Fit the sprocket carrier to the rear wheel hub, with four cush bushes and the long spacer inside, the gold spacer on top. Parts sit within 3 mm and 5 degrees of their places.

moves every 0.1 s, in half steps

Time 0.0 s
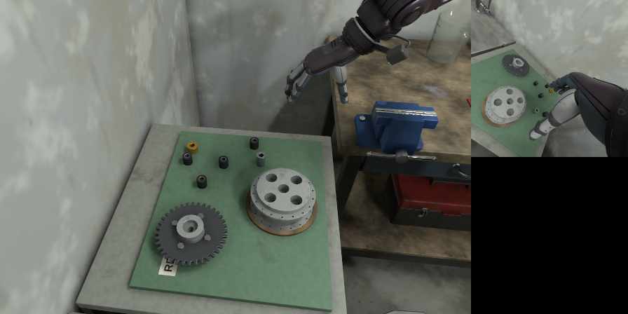C547 R537601381500600500400500507081t513490603i518589604m503590605r489590602l476588586e623541396

R500500498
hold
Ri501500500r500491501l500498501
Rm501500500r500464495l502480506
Ri502500500m502500500r502446473l505455497
Rr502456456l506448473
Rl504467460
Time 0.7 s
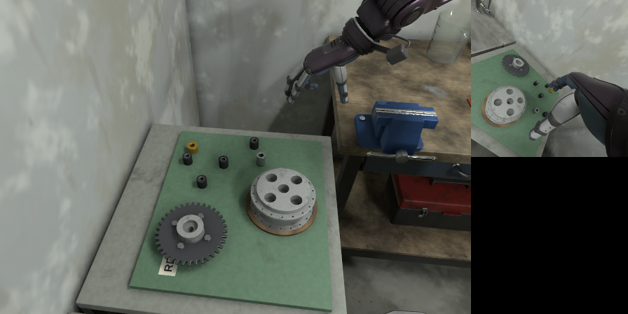C547 R537601381500600500400500507081t513490603i520589604m505590605r491536578l481543583e623541396

Rl502489468
Rl500500488
Rr500500498l501500498
Rr500500498l500500498 B504496498
B513488494
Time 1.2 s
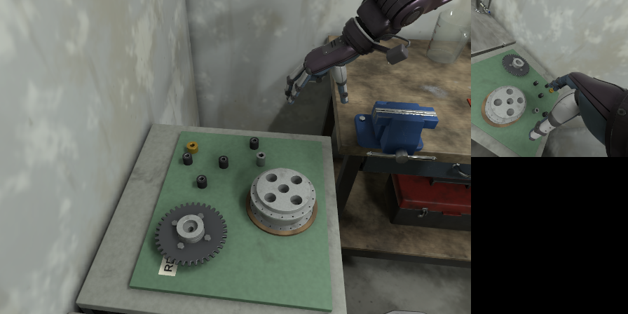C547 R537601381500600500400500508081t513489603i520589604m505590605r491533558l482532552e623541396

Rr500500498 B524476490
B533467486
B536464485
Rr500501499 B533468486
R503496492 B525476489
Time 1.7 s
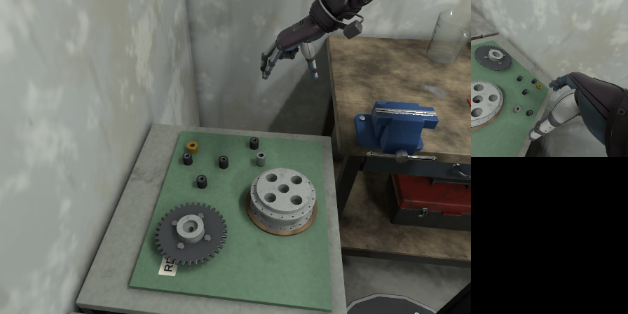C547 R527602402500600500401500512081t513489603i520589604m505590605r491533557l482532550e613541414

B513487494
hold
hold
hold
hold
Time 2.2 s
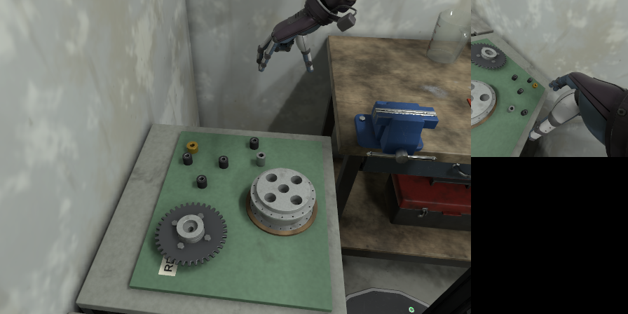C547 R525601407500600500401500513081t513489603i520589604m505590605r491534556l482532550e612540418

hold
hold
hold
hold
hold
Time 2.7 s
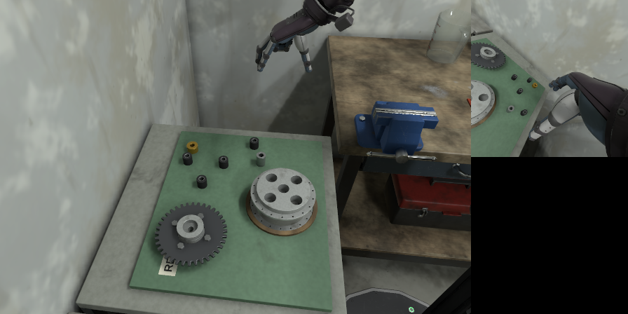C547 R524601408500600500401500513081t513489603i520589604m505590605r491534556l482532550e612541418

hold
hold
R503498505500502500500
R507496519500506502500
R515494540499510506500
R524494560499512508500
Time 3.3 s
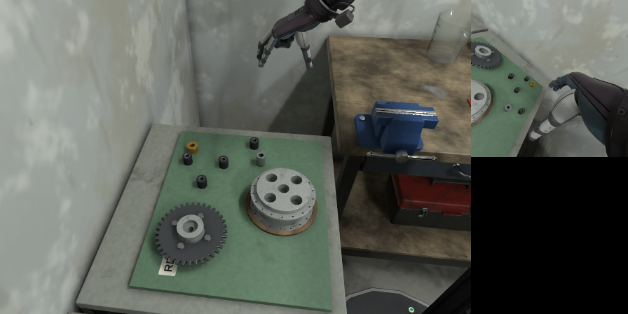C547 R526601412498600500401498517081t513489603i520589604m505590605r491534556l482532550e614542419

R532498573497516508500
R539508582497518508500e554548536
R543520585495520507500e557564540
R541534582491518505500e553576542
R537548572490516503500e543586540
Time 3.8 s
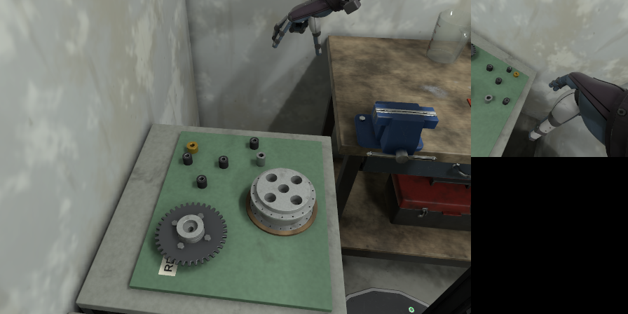C547 R535604433491599495406493532081t513489603i520589604m505590605r491534556l482532550e628556429

R528566558490512503500e531596539
R515578538490508501500e517600535
R496584516488502498500e496602532
R476586495490494497500e476600527
R461582476495488495500e457592522
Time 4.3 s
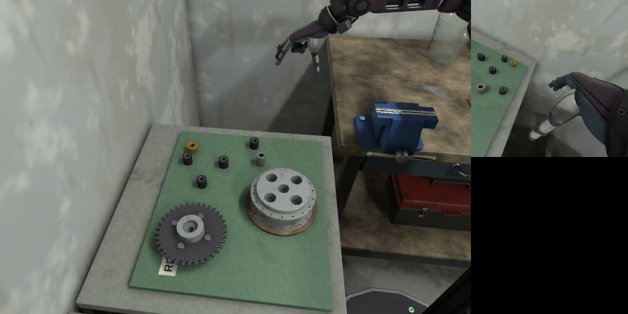C547 R537624442490598485407496537081t513489603i520589604m505590605r491534556l482532550e631582438

R449570459499484494500e443580516
R439554447503482494500e430568509
R435542443507480495500
R437528441511478495500
R441516444514478498500e430528494
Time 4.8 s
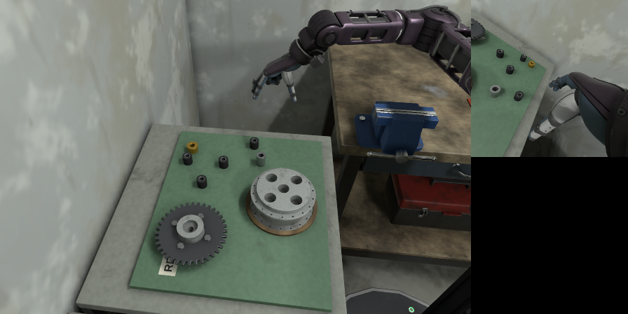C547 R522638429498599487402501520081t513489603i520589604m505590605r491534556l482532550e613601439

R448506449514480498500e438488496
R455496458514484500500e446474495
R466494467514486500500e457486492
R475494474512490500500e469494494
R486496484506494501500
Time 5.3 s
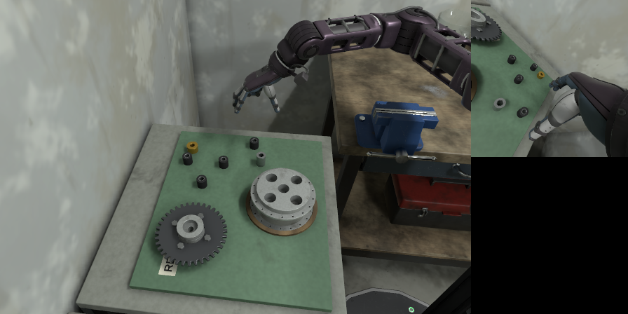C547 R511638420500600499400500506081t513489603i520589604m505590605r491534556l482532550e599598437

R495498491502498500500
hold
hold
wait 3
R503498496
hold
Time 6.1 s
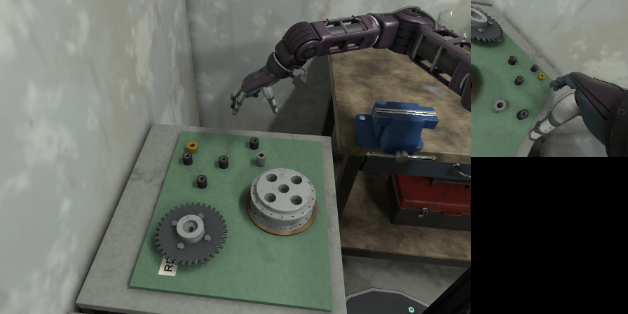C547 R511638419500600500400500505081t513489603i520589604m505590605r491534556l482532550e598598437

hold
R500498498
hold
R500502498500496500500t500509501i500488501m500491500
R500516498500490500500t500512501i500485501m500488500
R500538498500484500500t500513501i500487500m500488500
R500568498500480500500t500512500i500489500m500488500
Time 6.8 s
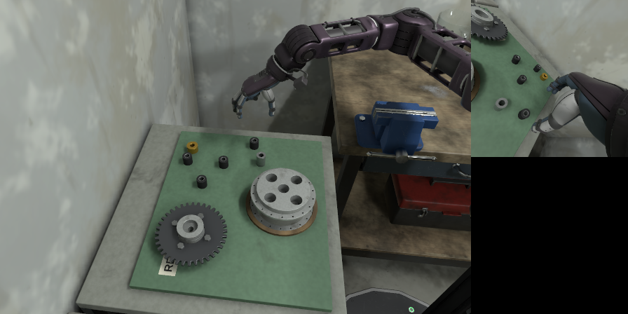C547 R511642419500600500400500499064t513501605i520575605m505579605r491534556l482532550e599599437

R500586498502480500500t500512500i500489500m500488500
R502578498502486500500t500511500i500495500m500488500
R503554496500492500500t500505500i500496500m500495500
R501524496t500503500i500498500m500496500
Rt500504499i500496499m500497499r500500499l500501499
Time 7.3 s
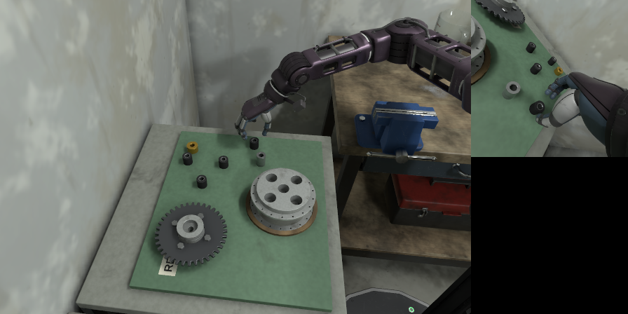C547 R511658419501600500401501488040t513513605i520565605m505565605r491534556l482532550e598604437

R500498498t500501500i500499500m500499500l500501500
Rt500501500
R500504498t500504500i500496500m500496500
R502516498i500495500m500495500
R502526498i500495500m500495500
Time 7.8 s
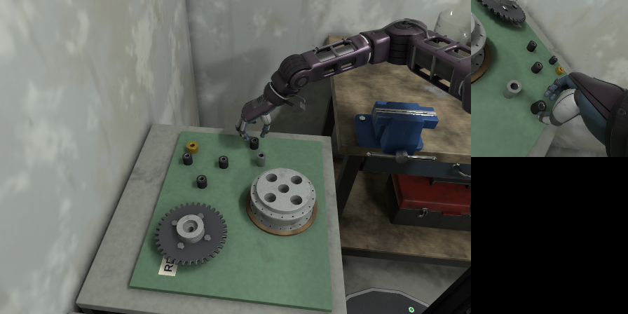C547 R511660419501600500401501488029t513518604i520560605m505560605r491534555l482533550e598604437

R502526498t500504500i500496500m500495500
R500520498i500495500m500495500
Rt500503500i500495500m500495500
Rt500504500i500495500m500495500
Ri500495500m500495500
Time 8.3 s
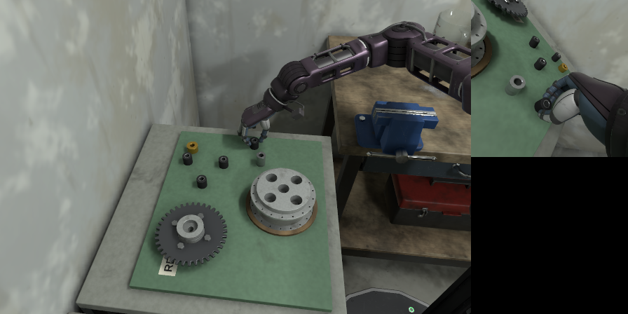C547 R511664419500600500401500488020t513521605i520554606m505553605r491534555l482533550e597606436

Rt500499500i500501500m500495500
Rt500507499i499497499m500497499l501500499
Rt501516496i499493498m500495497r500500498l501500498
Ri499493498
Ri499493498m500495497r500500497l500500498
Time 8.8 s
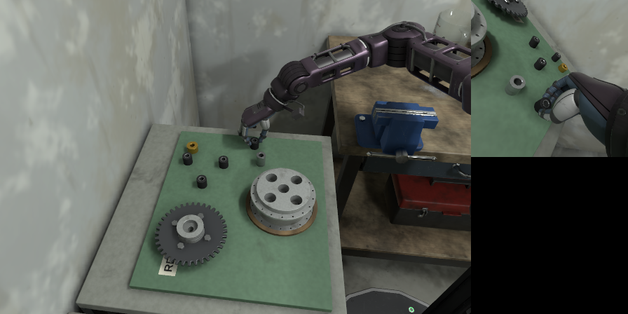C547 R511664419500600500401500488017t513523604i520553605m505552605r492534553l482533548e597606436

Rt501515495i499492497m500494497l500500498
R501490496r500500498
R503468492r500500498l501500498
R505446480500498502500t501514496r500500498
R508432459
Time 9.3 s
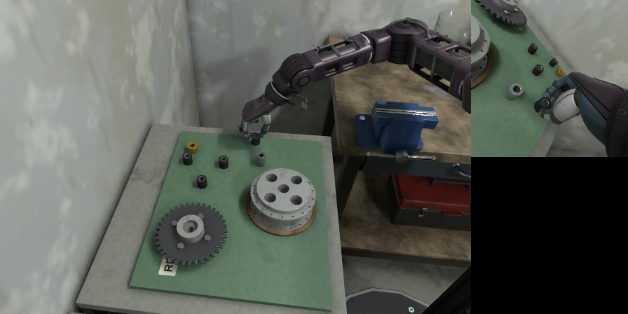C547 R511656416500600500401500487016t512524604i520553605m506551604r492533550l482533546e599604437

R511432437500496500500r500500498l500500498e496478501
R515444421t502515496i498491498e494480501
R516456413500496500500t502517494i498490497m499493497r500501498
R517468405500494500500t503519494i498489497m499492497l500501499
R517478403t503520493i498488496
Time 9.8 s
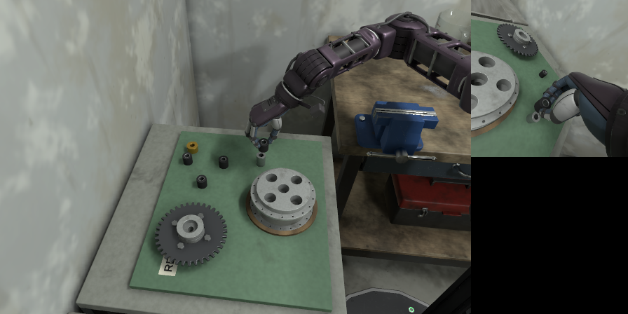C547 R515644395499600500401500483016t513524604i520554605m505551604r492534548l482534544e596601436

R519492404500496498500r500501499l500501499
R516502411500496498500l500501499
R511514433500496500500
R508516457
R505510480498498500500t502518494m500493497r499501500
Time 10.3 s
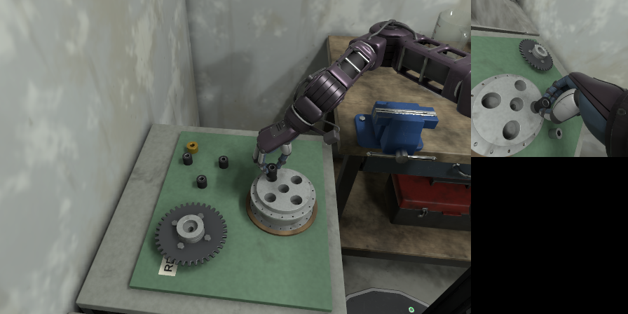C547 R518646378500600500402500481015t513524604i520554605m505551605r492535547l482535543e587603433

Rt502513496i499491497m500495498
R502500498
hold
R500500498498500500500m500496498
R500502500490500501500
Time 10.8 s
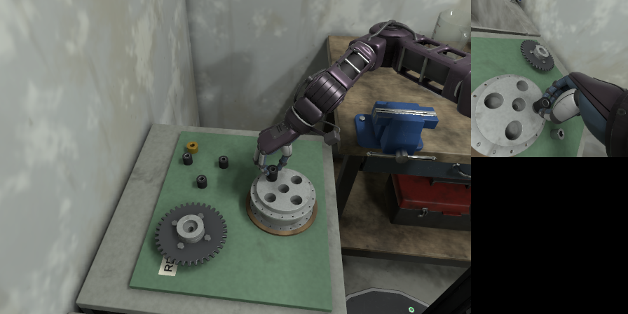C547 R518647378500600498402500480016t513524604i520554605m505551605r491536547l482535543e587604433

R500502502486500502500
R500502502490500501500
R500504500
R500508498
R501510496
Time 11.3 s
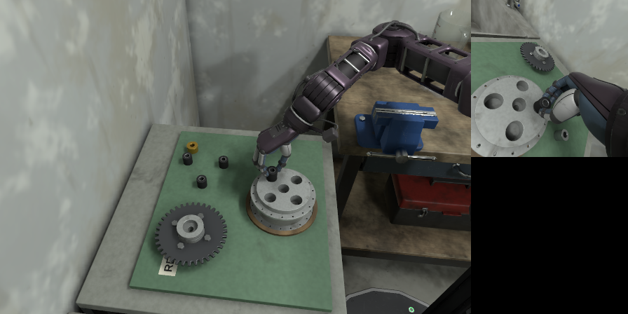C547 R518648378500600492402498480016t513524604i520554605m505551605r491536547l482535543e590604434

R502512498
R502514498
R500518498t502515495i498489496m500495498
R500518498t502517494i498488496m500494498
Rt503520493i498487495m500493497
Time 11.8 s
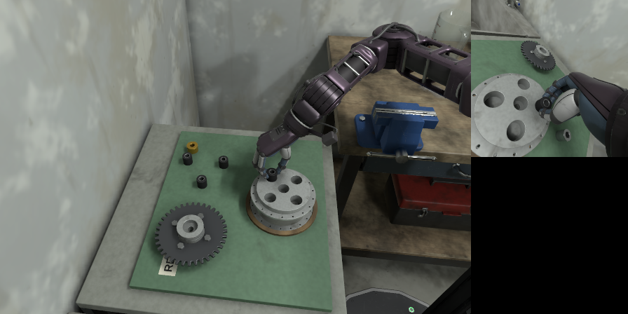C547 R518650378499600492402498480015t513524604i520553605m505551604r491536547l482535543e590605434

Ri498488496
R503512496
Rm499493498
R503510496t502512497i498493498m499496499
R503504496t500502500i500499500m500499500
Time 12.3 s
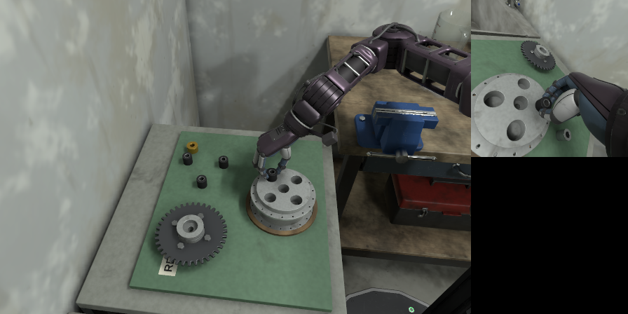C547 R518650378499600492402498481016t512524604i520553605m505551604r491536547l482535543e590606434

R501500496t500498500i500501500m501502500
R500498498t500496500i501503500m501504500
R503494496502500500500t500492500i500508500m500510500r500500501l500499501
R503484496506500501500t501491500i500510500m500512500r500499504
R503476496510500499500t500495500i499507500m500509500r500499503l501498504
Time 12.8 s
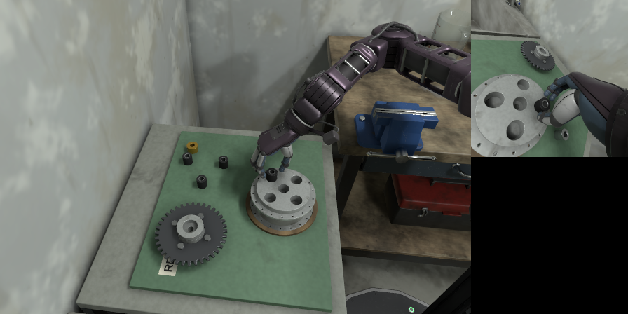C547 R519649378500600494402498480032t512516604i521561605m506560604r491535549l481534544e589605434

R506472497510500499500r500499505l500499503
R514478498510500499500l501498503
R528490500m500500501r500499504l500500504
R532502500l501500503
R522512499
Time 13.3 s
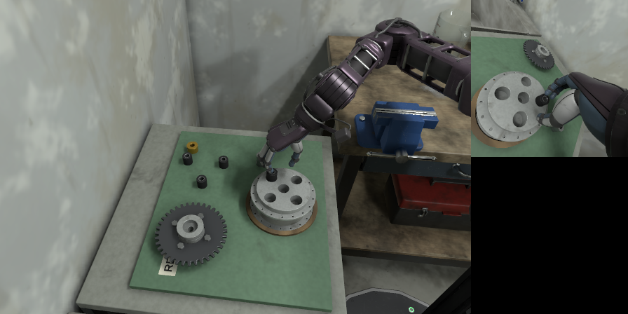C547 R524645379500600500402500481037t512515604i520564605m506564605r491534555l482533549e591603434

R508516497
R501520496
R500520498e502500500
R502526498
R502532500
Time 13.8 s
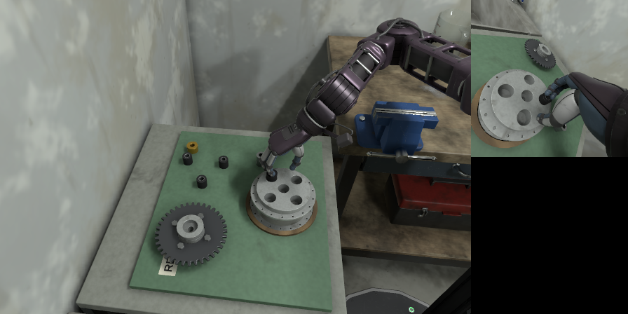C547 R524648378498600500402498480037t512515604i520563605m506564604r491534555l482533549e591603435

R502536500i500502501m499500501
R500536500
R500536500
R502534500
hold
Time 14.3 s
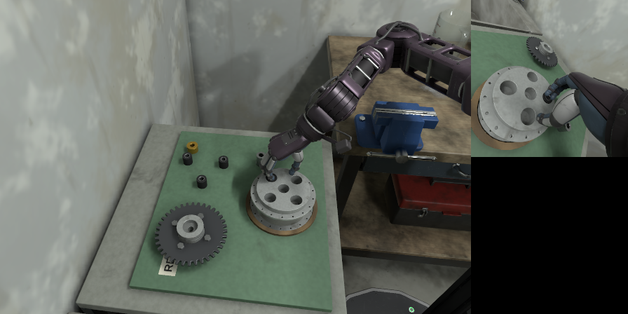C547 R524651378497600500402497480036t512515604i519563605m505564604r491534555l482533549e592605435

hold
Rt500500501m500501502
Ri501502501
R500522502
R500508502i501503501
R493494505t500499500m500501502
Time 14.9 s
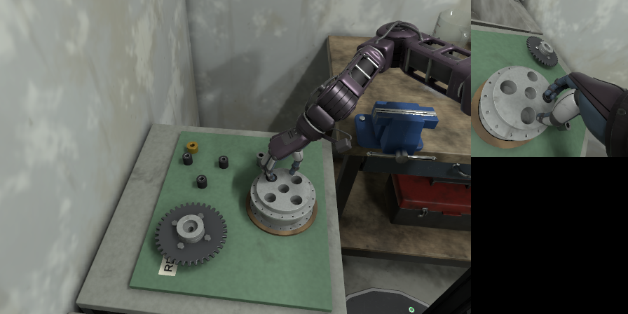C547 R524651378498600500402498480037t512515605i520565606m505564605r491534555l482533549e592605435

R474482517501498496500i501502501
R451474532500496498500i500499500
R432480543500494498500m500499499
R420492552500492500500
R414504557500490500500
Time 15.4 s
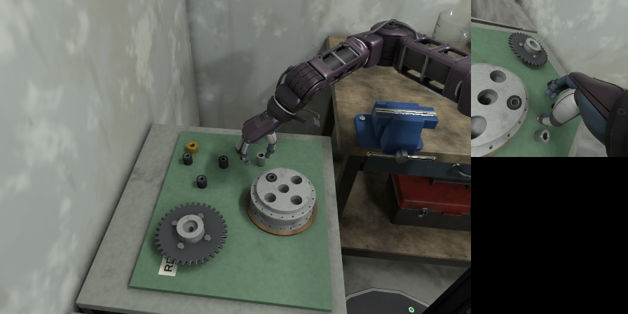C547 R509648389500600500403500475037t512515605i520565606m505564606r491534555l482533549e587603433

R415514557502492500500
R418528553502492502500e453508475
R431538545500494502500
R451544534500496502500
R475540517
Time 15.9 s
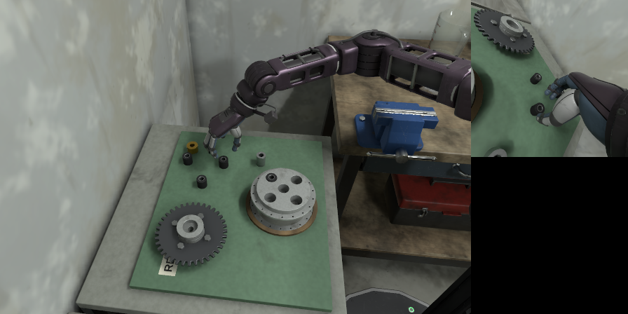C547 R491656401501600499405500470037t512515605i520565606m505564606r491534555l482533549e577606427

R491524505
R500508500502500500500
hold
hold
R500512498t500505500i500493500m500494500
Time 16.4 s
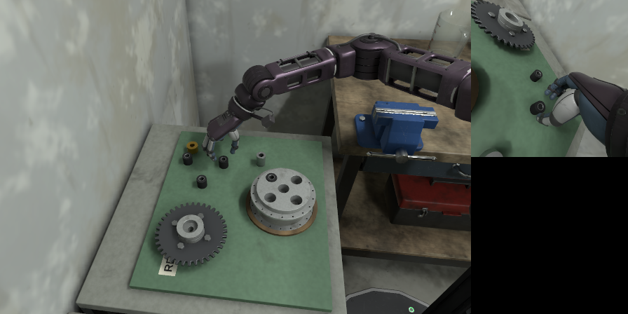C547 R490658402500600500405500470037t512515605i520565606m505564606r491534555l482533549e576608426

R500524498
R502528498t500505500i500493500m500494500
R502522498t500505500i500492500m500494500
R502512498t500504500i500493500m500494500
Rt500505500i500492500m500494500
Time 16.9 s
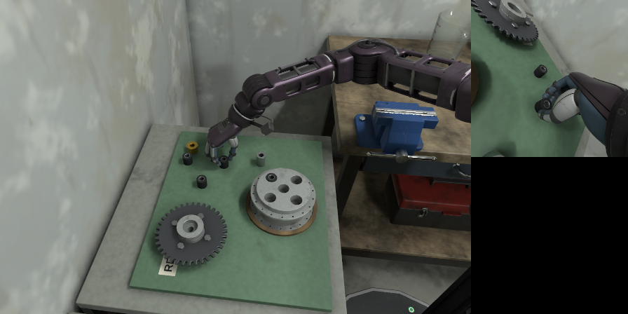C547 R490664402500600500405500470021t513521605i520554606m505555606r491534555l482533549e576610426

Rt500500499i500497499m500494499
Rt501509498i499494498m500496498
Rt502518495i498492497m500494497r500500498l500500498
Rt502519495
Rm500494497r500500497l501500498
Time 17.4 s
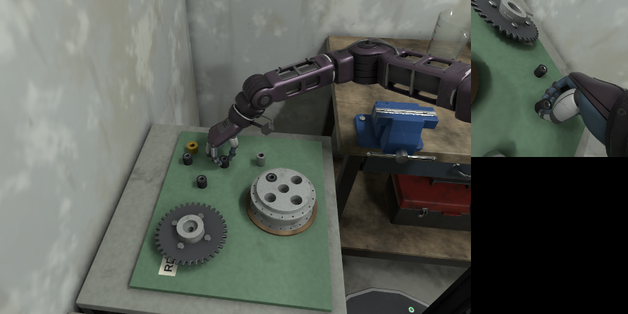C547 R490664402500600500405500470017t513522604i520551606m505552605r491533554l482533548e576610426

Ri498491497m500493497l501501498
Rr500500498
R503494496r500500498l500500498
R505472493
R510446485r500500498l500500498
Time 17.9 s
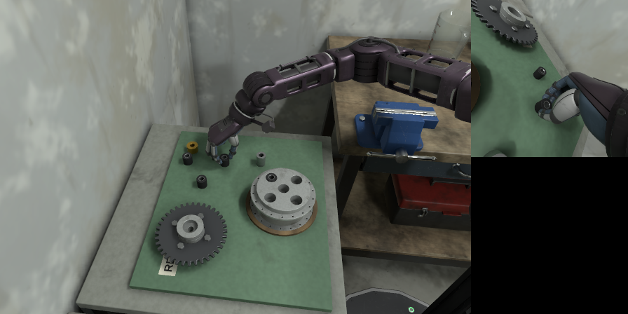C547 R491662401501600500405501470017t513522604i520551606m506552605r491533551l482533545e576609426

R523430465
R538430445500498500500t501517495r500501498l500501498
R550442430t501518495i499490497m499492497r500501498
R556454419500498500500t502520493i498489496m499491496e511476510
R558468415500498500500t502522493i498488496m499490496r500501499l500501499
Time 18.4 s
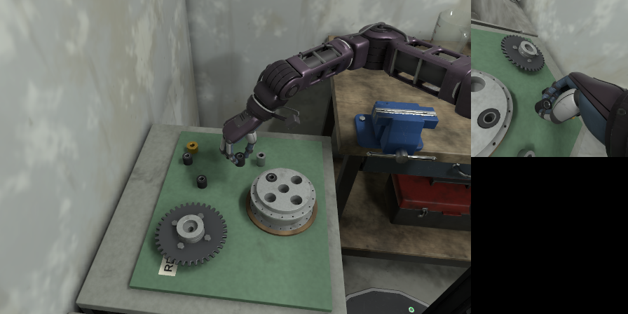C547 R502646385500600500405500469016t512523604i520551606m505552605r492534548l482534543e580603429

R558478413t503523492
R561488411m500489495r500501499
R558496415500498500500r500501499
R546508432
R533518452
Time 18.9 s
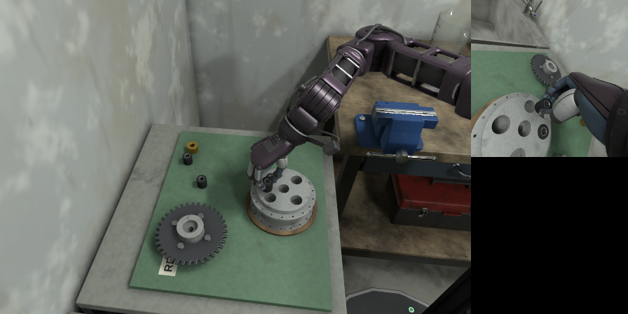C547 R515645365499600501405499468016t512523604i521551606m505552605r492536547l482535542e578603428

R518514474
R507506491498498498500t502519494i497489496m500491496r500501500
Rt502516495i498490496m500493497
hold
Ri498490497
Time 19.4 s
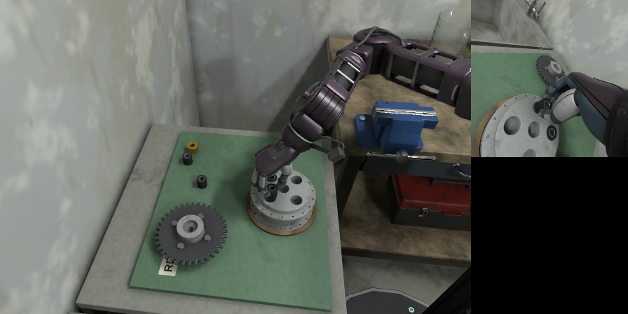C547 R517646364500600500406500467016t512523604i521551606m505552605r492536547l482535542e577605427

R498500498498500500500
R496502497496500499500
R498504498496500499500
R500504498
R500506498
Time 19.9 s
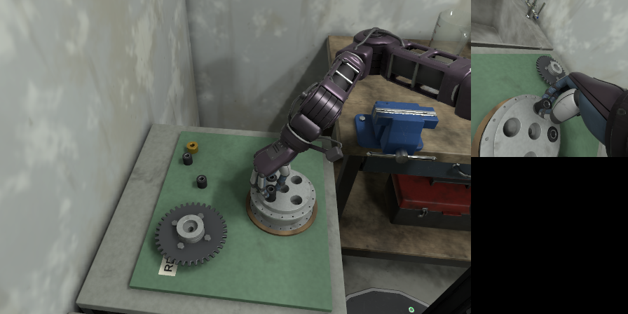C547 R516647363500600497406500467016t512523604i521552606m505553605r492536547l482535542e577605428

R501510496
R501512496
R502514498
R502516498t503517495m500492497
R502518498t503520494i498488496m500491497
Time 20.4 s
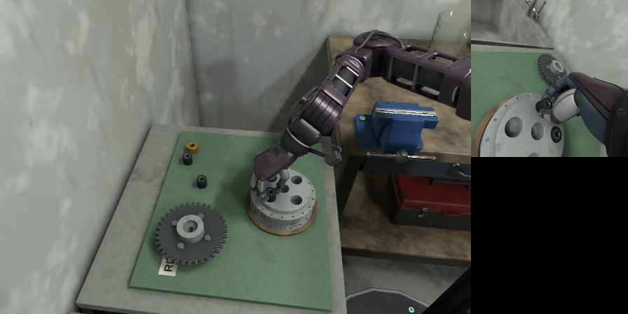C547 R516650363500600497406499467016t512523604i521551606m505552605r492536547l482535542e578607427

R500516498500500500500t503522493i497487495m500490496
Rt503523492
hold
Rm499490496
Rt503518495i499491497m499492497
R502506500t501506499i500497499m500497499
R500502500t500499500i500501500m501501500
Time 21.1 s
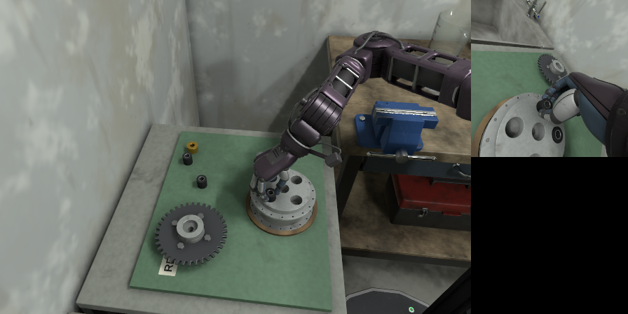C547 R516650363499600497406499467016t512523604i520551606m505552605r492536547l482535542e578607427

R500498498t500497500i499503500m501503500
R502494498t500495500i500505500m500505500
R502488498502500500500t500490500i499514499m500512500r500498502l500499503
R502480498504500501500t500493500r500499502
R505474497504500501500t500497500i499507500m500506500r500498506l501498505
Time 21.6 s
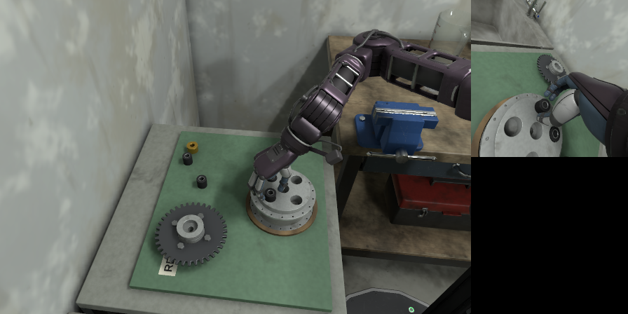C547 R516648363500600498406499467037t512514605i520563605m505563605r492535548l481534545e577606427

R510476499504502501500i500501500r500499503l500499502
R524488505
R535498511r500499503l500500501
R527508508
R512514502
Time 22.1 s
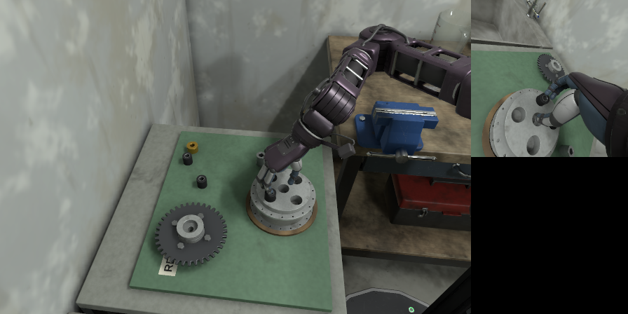C547 R521645365500600500405500468038t512514605i520564605m505564605r492533553l482533547e581605430

R502520498r500501502l501500502
R498520498
R500522498
R502528500l500500501e502504500
R500530500
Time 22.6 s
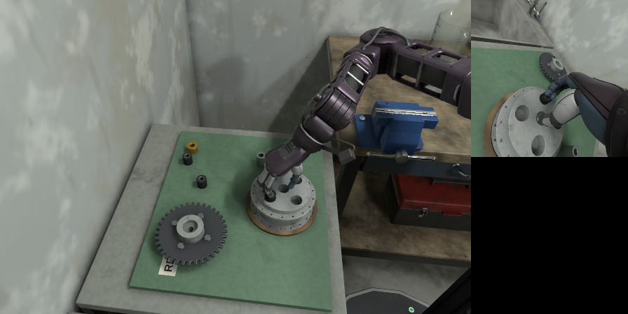C547 R522649365498600500405498467037t512514605i520564605m505564604r492534556l482533550e582606430

R500530500m500501501
R502532498
R502530498
R502528500m500502502
Rt501500500i501501501m500502502
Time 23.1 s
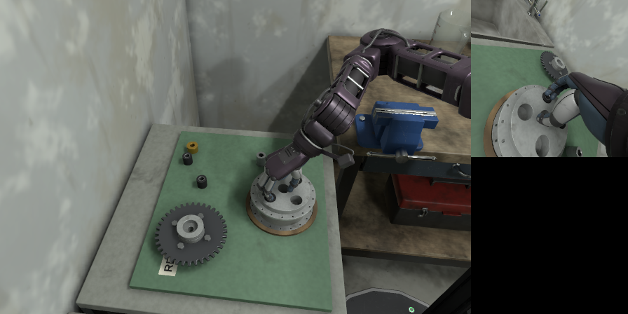C547 R522651365497600499405497467037t512514604i520563605m505563604r492534556l482533550e582607430

hold
Rt501501500i501502501m500503502
R500524500t501501500
R500512500m500504502
R498496500i501502501
R479484507503496494500i501502501m500504502
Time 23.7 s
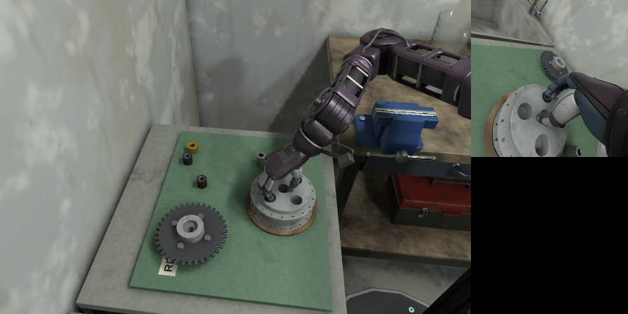C547 R522651365499600500405499468037t513515604i520565606m505564605r492534556l482533550e582607430

R457476516503494496500m500503502
R436480528500492498500i499499499m500499499
R419486533500490500500m500497498
R410494540500488502500
R408502540500488502500
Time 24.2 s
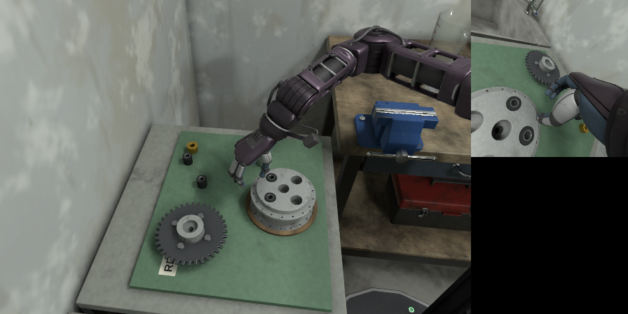C547 R507647372501600500408501461037t513515604i520564605m505565605r492534556l482533550e576604427

R410510540500488500500
R412516538502488500500e456502466
R414524537502490502500
R421532534502490502500
R444540525
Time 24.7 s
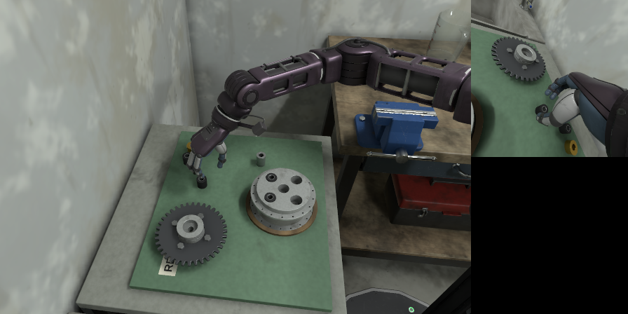C547 R482652383501600500413500451037t513515604i520564605m505564605r492534556l482533550e564606417

R468542514502496502500
R487528504
hold
R502500498500500500500
hold
